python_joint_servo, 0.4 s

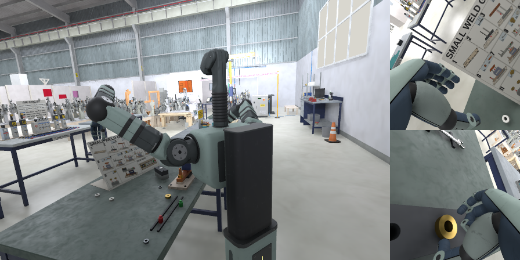R joints 124 36 26 88 26 2 -34, 613 -316 54, 0 0 -100, 100 -6 0, 30, tips 13 10 91, 13 68 91, 5 37 63, -8 34 55. L joints 165 52 34 91 68 -16 -49, 506 410 311, 2 0 -100, -98 -20 -2, 54, tips 12 -6 104, 18 -72 105, 3 -73 106, -11 -73 103. Torso joints 720. Base. Camera -604 525 518, 84 -51 -19, -53 -85 -6
right.servo_j([2.161, 0.636, 0.455, 1.537, 0.449, 0.041, -0.598])
right.gripper.move(0.030)
right.move_thumb(0.013, 0.010, 0.091)
right.move_index(0.013, 0.068, 0.091)
right.move_middle(0.005, 0.037, 0.063)
right.move_ring(-0.008, 0.034, 0.055)
left.servo_j([2.874, 0.904, 0.589, 1.587, 1.188, -0.274, -0.849])
left.gripper.move(0.054)
left.move_thumb(0.012, -0.006, 0.104)
left.move_index(0.018, -0.072, 0.105)
left.move_middle(0.003, -0.073, 0.106)
left.move_ring(-0.011, -0.073, 0.103)
torso.move(0.720)
base.move(0.000, 0.000, 0.000)

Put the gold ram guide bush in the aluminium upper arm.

right.servo_j([2.126, 0.633, 0.452, 1.529, 0.425, 0.061, -0.598])
right.gripper.move(0.023)
right.move_thumb(0.014, 0.015, 0.091)
right.move_index(0.014, 0.063, 0.091)
right.move_ring(-0.008, 0.034, 0.056)
left.move_thumb(0.012, -0.005, 0.105)
